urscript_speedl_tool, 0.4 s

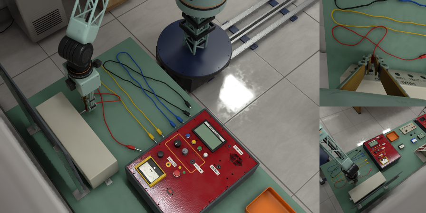R -274 1295 758, -3 100 -2, 63 0 -77, 12. Base. Camera 1356, 1 87 50, 100 -1 0

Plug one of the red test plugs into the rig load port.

speedl(in_tool([-0.023, 0.002, 0.001, 0.00, 0.00, 0.00]), a=5)
rq_move(255)
set_base([0.000, 0.000, 0.000])
